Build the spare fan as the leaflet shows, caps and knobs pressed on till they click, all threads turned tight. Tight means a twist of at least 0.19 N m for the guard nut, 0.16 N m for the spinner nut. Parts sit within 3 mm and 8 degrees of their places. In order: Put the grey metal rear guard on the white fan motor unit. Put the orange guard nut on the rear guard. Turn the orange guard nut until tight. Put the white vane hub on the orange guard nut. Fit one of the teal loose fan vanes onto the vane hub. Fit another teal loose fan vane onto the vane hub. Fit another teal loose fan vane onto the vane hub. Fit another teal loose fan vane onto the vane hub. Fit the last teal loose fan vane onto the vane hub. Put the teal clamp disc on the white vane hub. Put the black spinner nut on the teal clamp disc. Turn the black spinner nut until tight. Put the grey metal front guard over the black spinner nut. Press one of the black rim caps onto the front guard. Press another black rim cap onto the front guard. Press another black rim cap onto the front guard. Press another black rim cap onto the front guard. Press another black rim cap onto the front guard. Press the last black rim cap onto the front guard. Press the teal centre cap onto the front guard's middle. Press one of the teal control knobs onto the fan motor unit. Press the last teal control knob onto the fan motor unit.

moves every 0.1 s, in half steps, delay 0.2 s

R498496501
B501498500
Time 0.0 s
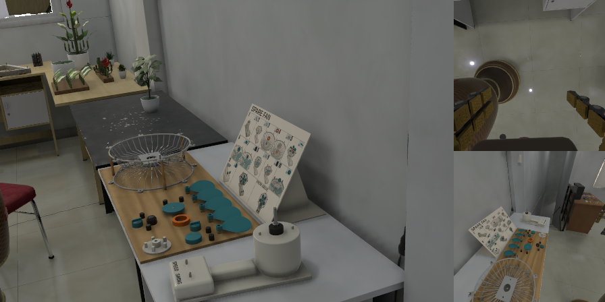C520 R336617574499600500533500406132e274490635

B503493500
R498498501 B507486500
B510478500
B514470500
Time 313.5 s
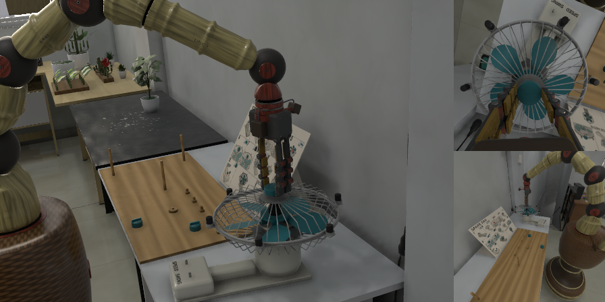C520 R520628543500600500432500574045e424514548

hold
hold
hold
R498502501
R496506501
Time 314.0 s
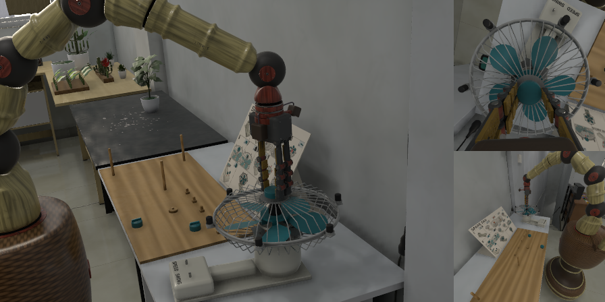C520 R519630543500600500432500574045e424515548

R496508501
R496508501
R494514502
R494518502
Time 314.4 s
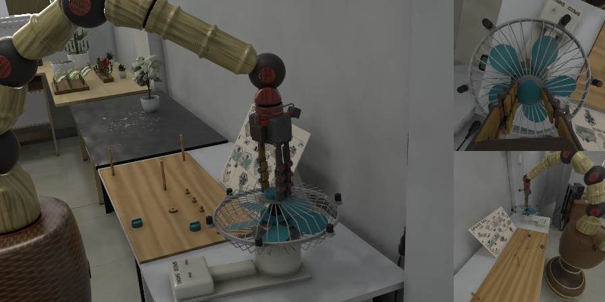C520 R519631543500600500432500574045e424515548

R494522502
R492526502
R492530500
R490534501
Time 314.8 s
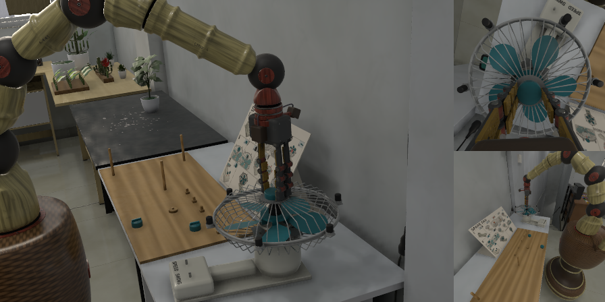C520 R519631543500600500432501574045e425515548

R500498500500500500500
R498498501
hold
hold
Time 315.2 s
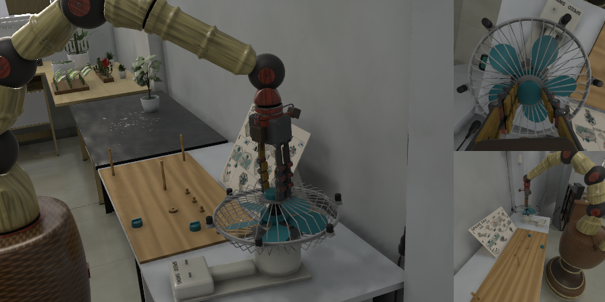C520 R520631543500600500432500574045e425515548

hold
hold
R494496500
hold
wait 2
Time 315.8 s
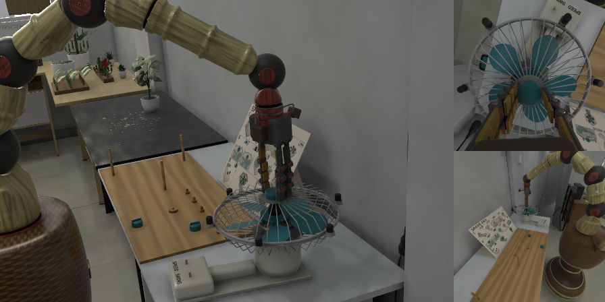C520 R519631543500600500432500574045e424515548

hold
R499496502500500500512
hold
hold
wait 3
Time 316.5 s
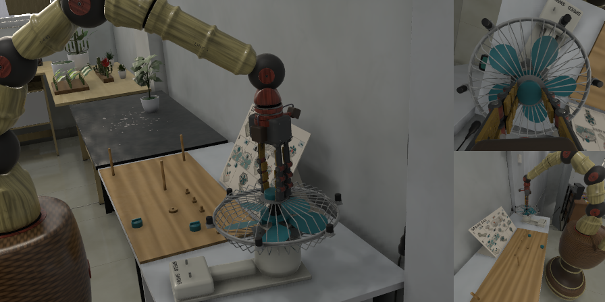C520 R519631543500600500432500574046e424515548

hold
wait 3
R496480501
R496466501500496500500
R491458506500486500500
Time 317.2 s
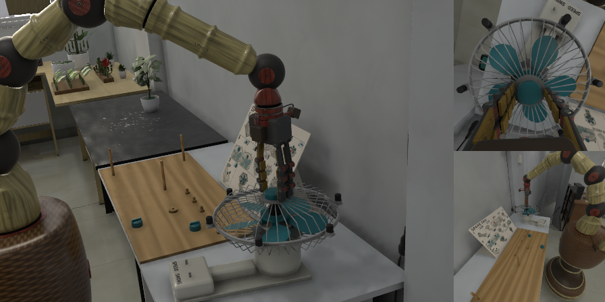C520 R519631543500600500432500574057e424515548

R480462518500472500494
R461466541500452500500
R439470566500434500489
R417486586500416500500
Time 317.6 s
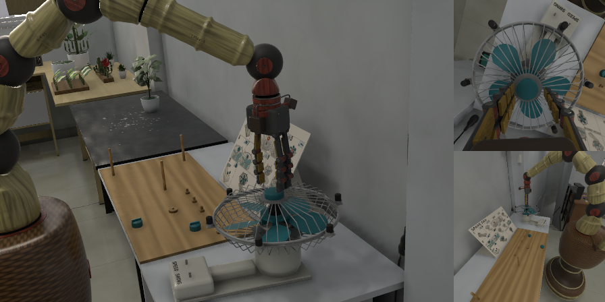C520 R518625544500600500426500567057e421512548

R408498597500406500484
R404512598500400500500
R406522597501400502487
R408534597501400502500
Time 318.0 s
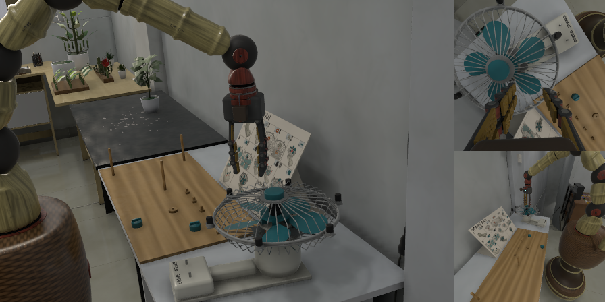C520 R501622562501600500400501509045e406503556

R411544594501400502493
R413552592501400502500
R415562587502400501493
R422574581502400501500
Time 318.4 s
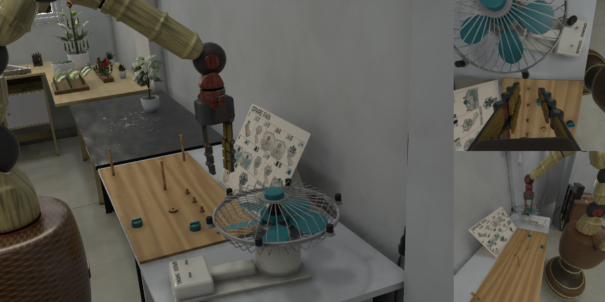C520 R483630582500600499419500442030e397500563

R432582570502406501496
R448578553502420501500
R464566536502436499500
R478550520502454499500
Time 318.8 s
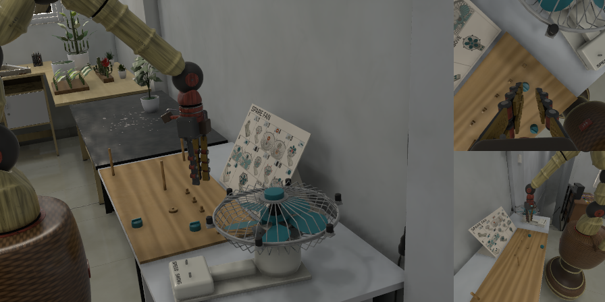C520 R468645598500600499473499404023e397504570

R485542512502464499495
R488552509502458499500
R488570509500448500500
R491570506500458500500
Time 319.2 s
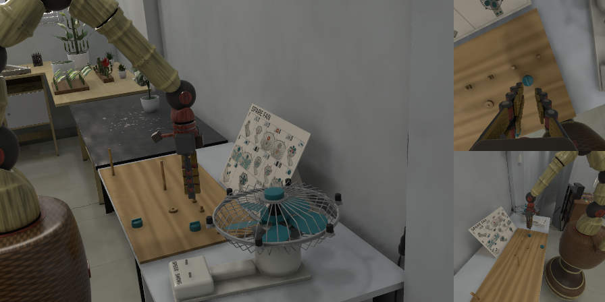C520 R464654602500600500503500400020e400506573

R497552503502476499500
R498526499502490499500
hold
hold
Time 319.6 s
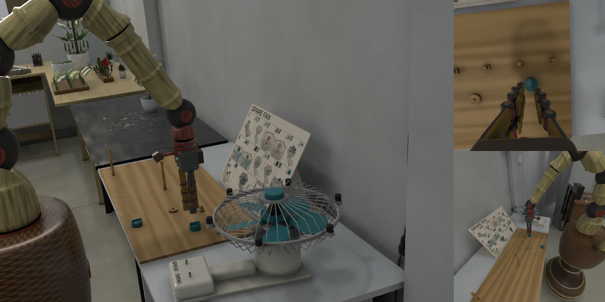C520 R462669604500600500531500405018e407514578

hold
hold
hold
hold
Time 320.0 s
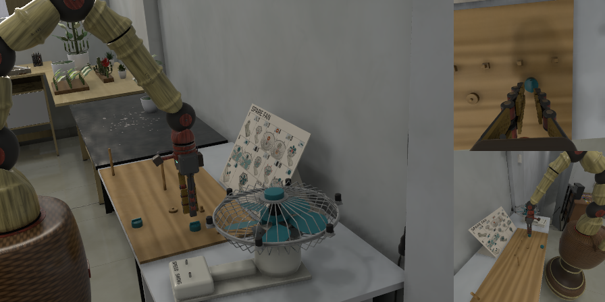C520 R462669604500600500532500405018e407514578

R501496496
R502496493
hold
R499498498
hold
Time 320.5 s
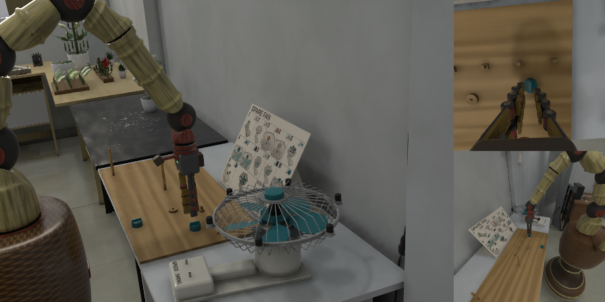C520 R463669603500600500532500405018e407514577

hold
R501512496500498500500
R503528495500496500500
R503538495500496500500
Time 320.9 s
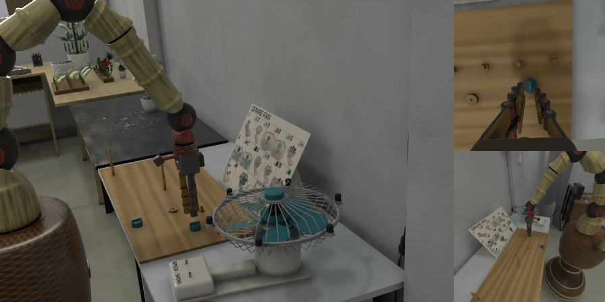C520 R463670604500600500532500405018e408514578

R501536496
R499520496
hold
R498498499500500500491
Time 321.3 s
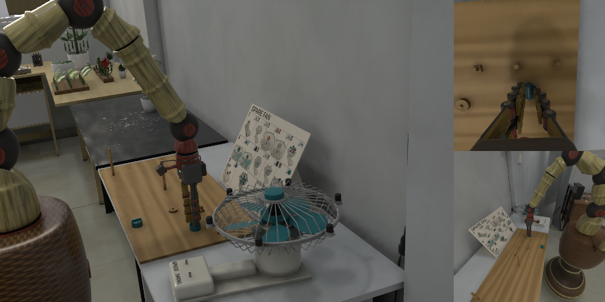C520 R463677603500600500534500406018e412519579

R499498498500500500491
R499498498500500500482
hold
hold
hold
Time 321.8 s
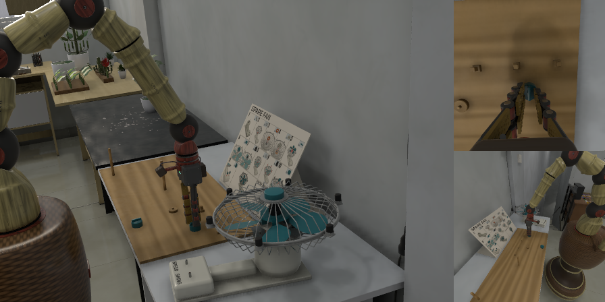C520 R463677603500600500534500406016e412519579

hold
hold
hold
hold
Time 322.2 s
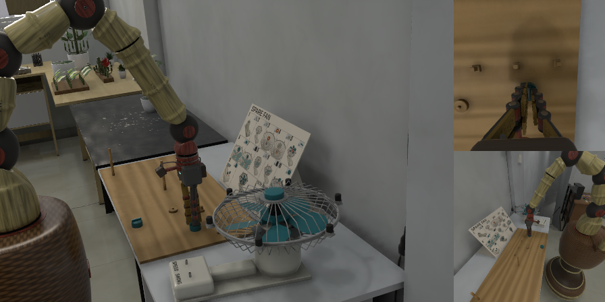C520 R463677603500600500534500406006e412519579

hold
hold
R499480498
R499464496
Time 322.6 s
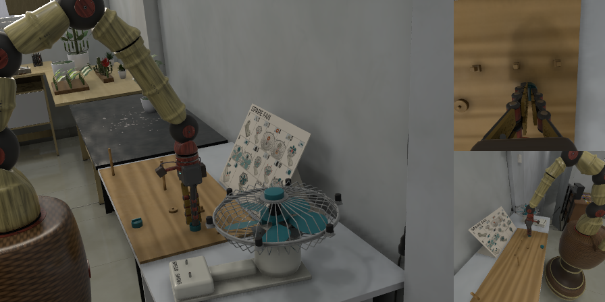C520 R463677603500600500534500406005e412519579

R500454492
R497458482500502500500
R499450459
R501440434500504500500
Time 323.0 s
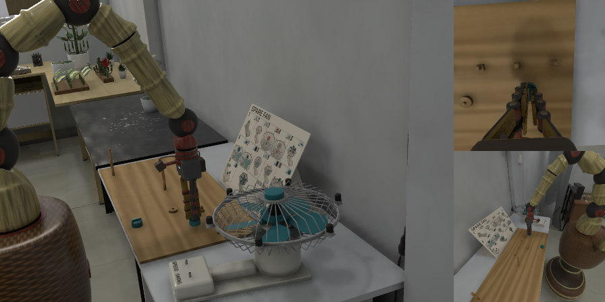C520 R463671602500600500534500406005e408514577

R503436402500504500500
R503442379500506500500
R503454365498506501500
R502464361498506501500
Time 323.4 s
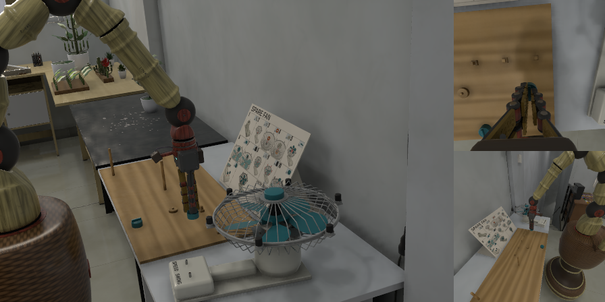C520 R464660587500600501531500405005e401506565

R502474359498504501500
R504480358498506501500
R504488358496506501500
R504498358496506501500
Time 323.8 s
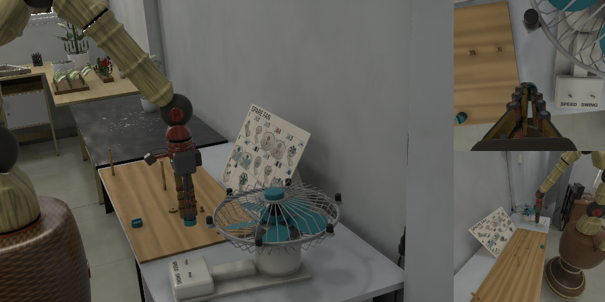C520 R464653560500600502528501404005e397503553

R503510365
R503518379498504499500
R501528411496504499500
R500534446
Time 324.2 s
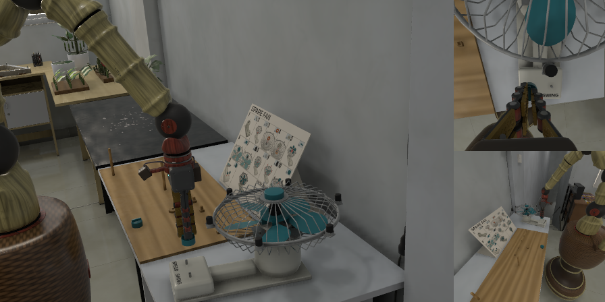C520 R465653532500600502524502403005e399504542

R498534478
R498532494
R498518499
R498506501
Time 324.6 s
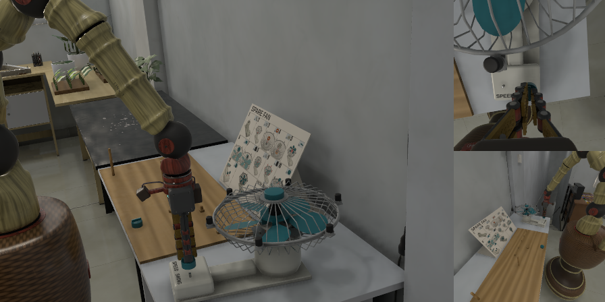C520 R466660522500600500523500403005e404508538

hold
hold
hold
hold
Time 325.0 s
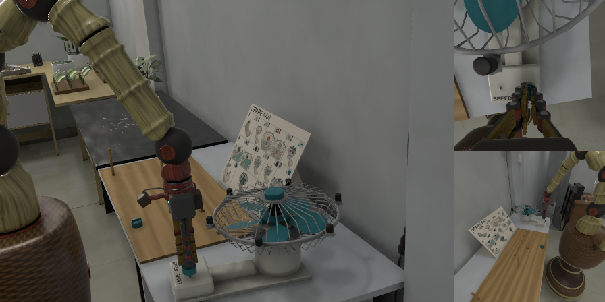C520 R466662522500600500523500403005e405509538

R497498503
hold
R497496503
hold
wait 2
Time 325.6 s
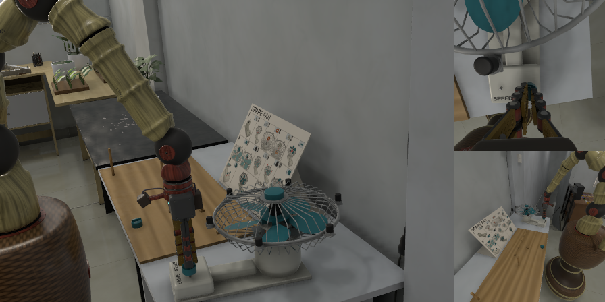C520 R466662522500600500523500403005e405509538

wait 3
R497500505500502500500
R496502509
R496504509
R497504505
R499506502
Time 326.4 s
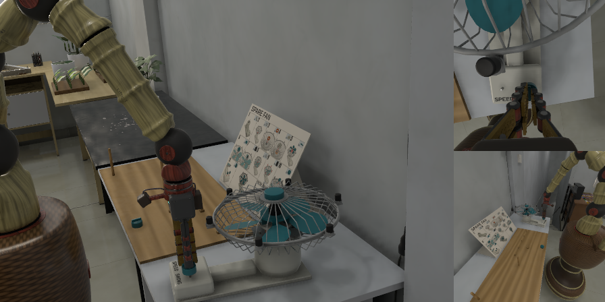C520 R465663523500600500522500402005e405509538

R498506501
R498504501
hold
hold
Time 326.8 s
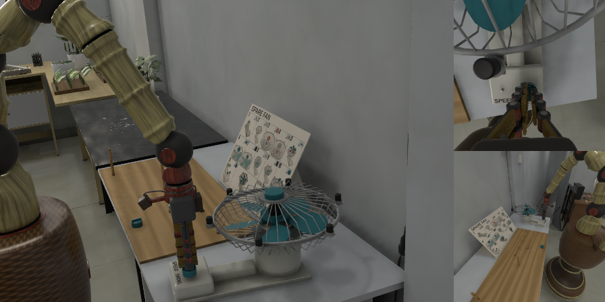C520 R465665524500600500522500402005e406510538

hold
R498498501
R498502501
R498506501
R496508501
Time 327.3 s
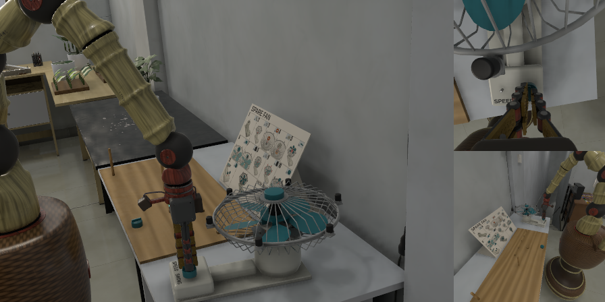C520 R465666523500600500522500402005e406510538

R496508501
R496508501
R494512502
R494516502
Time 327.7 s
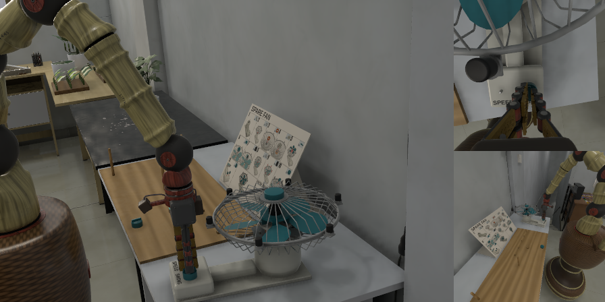C520 R465667523500600500522500402005e407511538

R492522502
R492526502
R492528502
R498498501
